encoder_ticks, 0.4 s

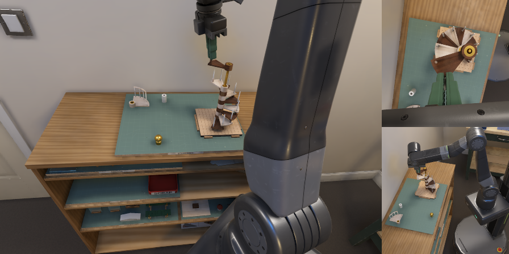R joints 22 25 77 -12 79 -86, 465 -285 1135, -9 -19 -98, -91 40 0, 3. Torso joints 474. Base. Camera 75 242 1409, 48 -57 -67, -72 -69 7
2301,2336,2920,1908,2943,1070,3,474,0,0,2048

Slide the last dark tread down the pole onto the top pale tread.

2301,2348,2946,1906,2906,1078,0,474,0,0,2048
